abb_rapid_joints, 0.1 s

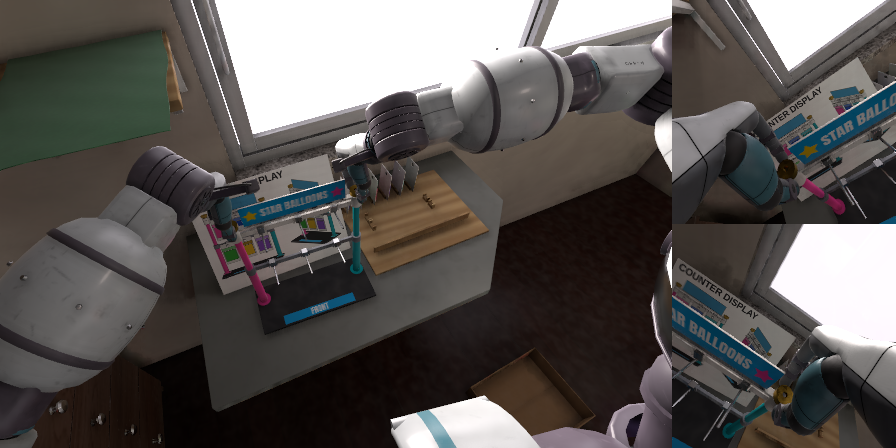R joints 132 18 -93 111 66 -83 85, 654 153 339, 0 -2 -100, 98 18 0, 14, tips 19 33 153, 24 81 155, 9 54 83. L joints 103 86 -62 125 70 -76 47, 616 434 340, 0 0 -100, -99 -13 0, 15, tips 24 -33 154, 24 -81 155, 8 -55 80. Torso joints 429. Base. Camera 132 279 865, 63 -9 -77, -21 -98 -5
T_ROB_R: MoveAbsJ [132.1,18.5,-93.3,111.3,66.2,-82.7,85.1], vmax, fine, tool0;
T_ROB_R: g_MoveTo 13.6;
T_ROB_R: Set_thumb [19.1,33.2,153.2];
T_ROB_R: Set_index [23.9,80.9,155.0];
T_ROB_R: Set_middle [9.0,53.5,83.1];
T_ROB_L: MoveAbsJ [102.9,85.6,-61.6,124.7,70.1,-76.2,47.5], vmax, fine, tool0;
T_ROB_L: g_MoveTo 14.6;
T_ROB_L: Set_thumb [23.8,-32.8,153.5];
T_ROB_L: Set_index [23.6,-81.0,154.5];
T_ROB_L: Set_middle [8.5,-54.6,80.2];
Set_torso [429.5];
Set_base [0.0,0.0,0.0];

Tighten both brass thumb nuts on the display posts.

T_ROB_R: MoveAbsJ [130.0,23.2,-91.6,111.2,69.7,-68.9,60.6], vmax, fine, tool0;
T_ROB_R: g_MoveTo 14.0;
T_ROB_R: Set_thumb [19.6,32.7,152.7];
T_ROB_R: Set_index [23.5,82.3,154.5];
T_ROB_R: Set_middle [9.0,53.5,83.3];
T_ROB_L: MoveAbsJ [104.2,80.6,-61.8,126.7,61.4,-92.6,72.0], vmax, fine, tool0;
T_ROB_L: g_MoveTo 16.6;
T_ROB_L: Set_thumb [24.0,-31.7,153.6];
T_ROB_L: Set_index [23.5,-82.9,154.5];
T_ROB_L: Set_middle [8.5,-54.6,80.3];
Set_torso [428.1];
Set_base [0.0,-0.2,0.0];
